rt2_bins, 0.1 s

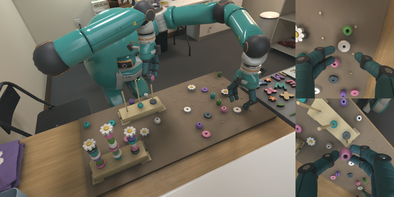R 404 -48 190, 0 -1 -100, -55 84 -1, 19, tips 0 -18 146, 12 17 146, -12 17 146. L 645 203 70, 0 0 -100, 98 -22 0, 38, tips 0 28 146, 12 -27 147, -12 -27 147. Base. Camera 909 -345 581, -67 35 -65, 55 83 -12

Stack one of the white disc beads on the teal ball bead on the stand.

0 128 128 128 128 128 128 248 128 128 128 128 128 128 128 128 128 128 128 127 129 128 129 177 128 128 128 128 128 128 128 128 128 128 128 128
